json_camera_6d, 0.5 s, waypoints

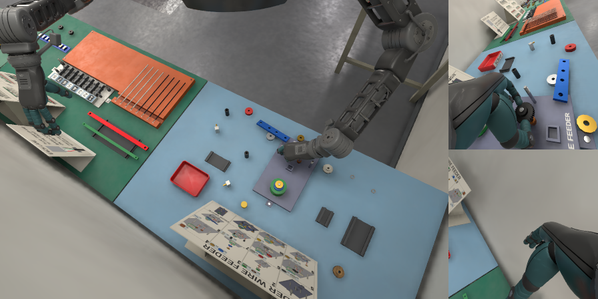R -449 -102 711, 10 40 91, -6 92 -40, 96, tips 15 -12 123, 21 106 124, 4 106 125, -13 107 122. L 256 19 977, 11 27 96, 99 0 -12, 17, tips 17 -24 107, 18 -68 108, 6 -45 63, -10 -42 56. Base. Camera 974, -10 -40 -91
{"right": {"position": [-0.449, -0.102, 0.711], "rotation": [0.993, 0.018, -0.115, -0.062, 0.916, -0.396], "gripper": 0.096, "thumb": [0.015, -0.012, 0.123], "index": [0.021, 0.106, 0.124], "middle": [0.004, 0.106, 0.125], "ring": [-0.013, 0.107, 0.122]}, "left": {"position": [0.256, 0.019, 0.977], "rotation": [0.037, -0.963, 0.266, 0.993, 0.005, -0.120], "gripper": 0.017, "thumb": [0.017, -0.024, 0.107], "index": [0.018, -0.068, 0.108], "middle": [0.006, -0.045, 0.063], "ring": [-0.010, -0.042, 0.056]}, "base": [0.000, 0.000, 0.000]}

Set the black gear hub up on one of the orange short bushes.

{"right": {"position": [-0.449, -0.102, 0.711], "rotation": [0.993, 0.018, -0.115, -0.062, 0.916, -0.396], "gripper": 0.096, "thumb": [0.015, -0.012, 0.123], "index": [0.021, 0.106, 0.124], "middle": [0.004, 0.106, 0.125], "ring": [-0.013, 0.107, 0.122]}, "left": {"position": [0.258, 0.025, 0.990], "rotation": [0.037, -0.963, 0.266, 0.993, 0.005, -0.120], "gripper": 0.003, "thumb": [0.018, -0.037, 0.102], "index": [0.019, -0.054, 0.102], "middle": [0.006, -0.045, 0.063], "ring": [-0.010, -0.042, 0.056]}, "base": [0.000, 0.000, -0.001]}
